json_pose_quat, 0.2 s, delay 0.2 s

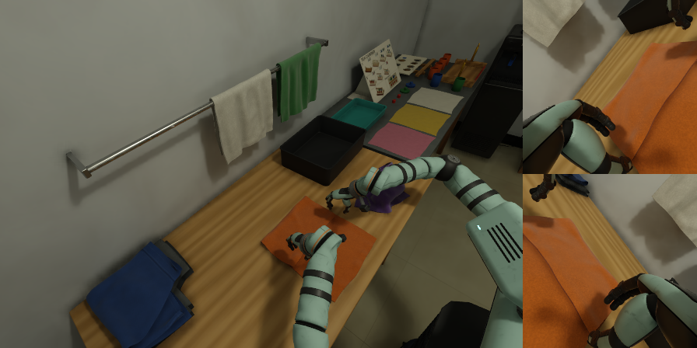R 648 -111 869, -1 -1 -100, 98 18 -1, 40, tips 13 13 104, 18 66 105, 4 66 105. L 647 122 871, -1 1 -100, -99 16 1, 40, tips 13 -13 104, 17 -65 105, 3 -66 105. Base. Camera 387 491 1644, 54 -50 -68, -73 -68 -9
{"right": {"position": [0.648, -0.111, 0.869], "rotation": [0.002, -0.640, -0.768, 0.007], "gripper": 0.040, "thumb": [0.013, 0.013, 0.104], "index": [0.018, 0.066, 0.105], "middle": [0.004, 0.066, 0.105]}, "left": {"position": [0.647, 0.122, 0.871], "rotation": [0.002, 0.648, -0.762, -0.006], "gripper": 0.040, "thumb": [0.013, -0.013, 0.104], "index": [0.017, -0.065, 0.105], "middle": [0.003, -0.066, 0.105]}, "base": [0.000, 0.000, 0.000]}

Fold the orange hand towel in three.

{"right": {"position": [0.580, -0.115, 0.862], "rotation": [0.003, -0.640, -0.768, 0.002], "gripper": 0.037, "thumb": [0.013, 0.014, 0.104], "index": [0.018, 0.065, 0.105], "middle": [0.004, 0.064, 0.105]}, "left": {"position": [0.580, 0.125, 0.863], "rotation": [0.000, 0.648, -0.762, -0.004], "gripper": 0.027, "thumb": [0.013, -0.020, 0.103], "index": [0.017, -0.061, 0.104], "middle": [0.003, -0.064, 0.105]}}
